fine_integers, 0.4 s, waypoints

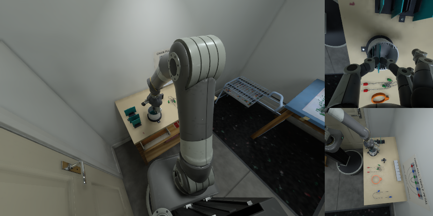R 547 61 111, 12 4 -99, 95 29 12, 0, tips 0 -10 175, 30 97 176, 0 10 178, -30 97 176. Camera 14 137 777, 62 -16 -77, -25 -97 0
54673,6065,11135,18204,24681,1576,0,0,-1039,17528,3034,9744,17561,0,1018,17763,-3034,9746,17559

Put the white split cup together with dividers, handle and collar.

54687,6062,11094,18193,24672,1588,605,0,-1417,17494,3034,9708,17578,0,1437,17740,-3034,9711,17576
